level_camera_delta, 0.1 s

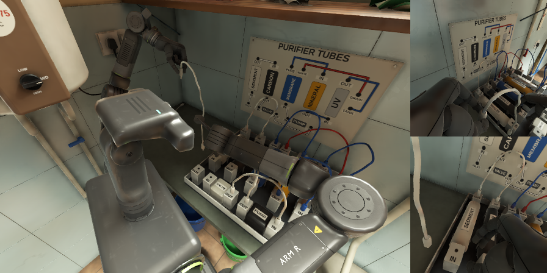R 62 516 515, -21 94 25, 72 -2 69, 30, tips 15 24 125, 23 70 126, 6 69 126, -10 40 66, -21 39 59. L -96 263 708, 25 80 -55, -91 1 -41, 3, tips 16 -34 124, 16 -58 126, 6 -45 62, -10 -43 56, -22 -42 51. Base. Camera 1569, 0 65 76, 100 0 0

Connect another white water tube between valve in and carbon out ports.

R500500500500500500499t500500500i500500500m500501500r500500500l501500499 L500500500500500500497t501485495i503516494m500500500r500500500l501500500 B500500500
